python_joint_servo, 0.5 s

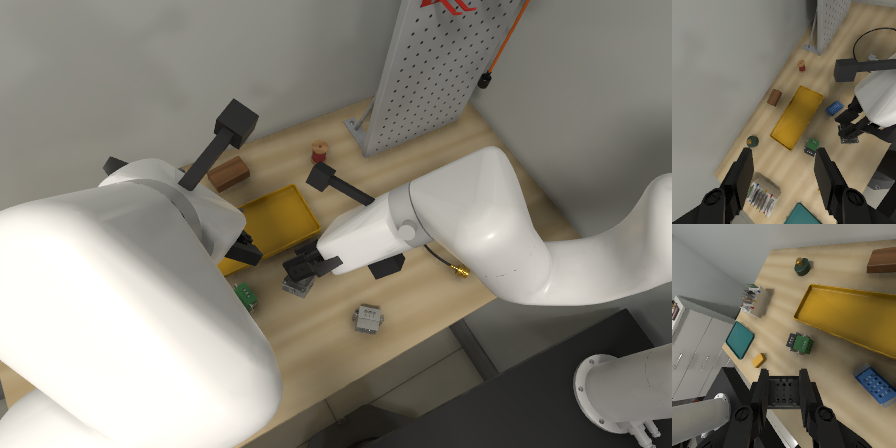R joints 55 1 -6 133 90 18 -59, 413 83 184, 21 71 -67, 52 -66 -54, 31. L joints -9 -41 20 142 36 46 -65, 452 192 348, 52 -30 -80, -76 -59 -28, 63. Camera 208 206 764, 37 -28 -89, -42 -90 11
right.servo_j([0.955, 0.023, -0.099, 2.323, 1.563, 0.314, -1.036])
right.gripper.move(0.031)
left.servo_j([-0.166, -0.722, 0.355, 2.487, 0.625, 0.796, -1.139])
left.gripper.move(0.063)

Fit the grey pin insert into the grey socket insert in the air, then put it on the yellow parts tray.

right.servo_j([0.893, -0.016, -0.148, 2.279, 1.392, 0.450, -0.540])
right.gripper.move(0.016)
left.servo_j([-0.049, -0.712, 0.308, 2.539, 0.726, 0.654, -1.339])
